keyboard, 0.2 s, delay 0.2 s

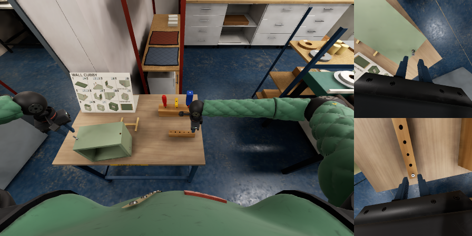R 107 764 453, 0 100 -1, 3 1 100, 24. L -533 585 329, 0 100 0, -83 0 -56, 26. Base. Head 0 54. Camera 859, 0 82 58, 100 0 0

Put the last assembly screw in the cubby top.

-
